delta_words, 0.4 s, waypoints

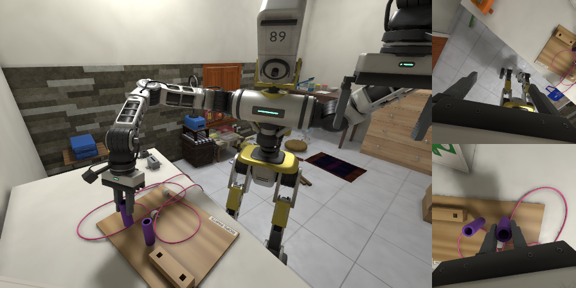R -260 419 428, -6 98 -17, -94 0 35, 27. L 294 117 331, 0 100 0, -90 0 43, 110. Base. Camera 526, 1 43 90, 100 -2 0

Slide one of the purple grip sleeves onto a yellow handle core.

R left 27 up 73 away 49 tipaway 0 close 27 L right 0 B500500500
